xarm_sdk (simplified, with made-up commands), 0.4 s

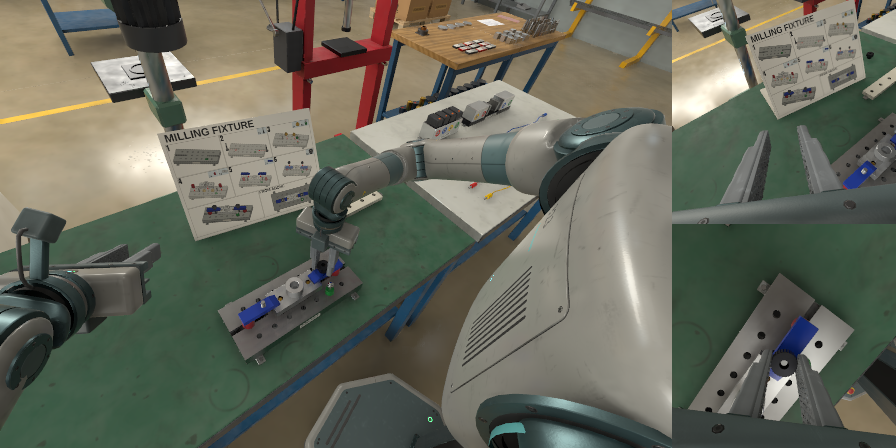R 423 -125 954, 0 0 -100, -99 -13 0, 30. L 593 162 1187, 50 -61 -61, -77 -64 0, 35. Camera 220 255 1603, 29 -60 -75, -84 -54 10
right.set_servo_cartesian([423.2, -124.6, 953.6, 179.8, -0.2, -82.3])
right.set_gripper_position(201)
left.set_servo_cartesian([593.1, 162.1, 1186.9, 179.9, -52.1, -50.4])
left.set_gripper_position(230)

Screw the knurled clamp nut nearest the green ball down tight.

right.set_servo_cartesian([423.4, -124.1, 952.9, 180.2, -0.2, -82.2])
right.set_gripper_position(304)
left.set_servo_cartesian([593.2, 162.2, 1186.7, 179.8, -52.1, -50.4])
